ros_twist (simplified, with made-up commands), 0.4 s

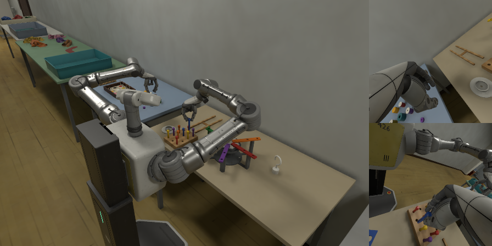R 459 105 215, 1 0 -100, -60 80 0, 11, tips 16 36 135, 25 64 136, 7 62 136, -11 43 68. L 473 522 247, 0 0 -100, -100 4 0, 28, tips 15 -28 134, 26 -73 136, 7 -73 135, -11 -43 71. Base. Camera -362 -841 952, 54 66 -52, 77 -64 -1

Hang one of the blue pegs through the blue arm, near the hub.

right_twist: {linear: {x: 0.048, y: -0.224, z: 0.005}, angular: {x: 0.00, y: 0.00, z: -0.63}}
right_gripper: {position: 0.000}
right_thumb: {thumb_x: 0.000, thumb_y: 0.000, thumb_z: 0.000}
right_index: {index_x: 0.000, index_y: 0.000, index_z: 0.000}
right_middle: {middle_x: 0.000, middle_y: 0.000, middle_z: 0.000}
right_ring: {ring_x: 0.000, ring_y: 0.000, ring_z: 0.000}
left_twist: {linear: {x: 0.000, y: -0.001, z: 0.001}, angular: {x: 0.00, y: 0.00, z: 0.00}}
left_gripper: {position: 0.029}
left_thumb: {thumb_x: 0.000, thumb_y: 0.000, thumb_z: 0.000}
left_index: {index_x: 0.000, index_y: 0.000, index_z: 0.000}
left_middle: {middle_x: 0.000, middle_y: 0.000, middle_z: 0.000}
left_ring: {ring_x: 0.000, ring_y: 0.000, ring_z: 0.000}
cmd_vel: {linear: {x: 0.000, y: 0.000}, angular: {z: 0.000}}
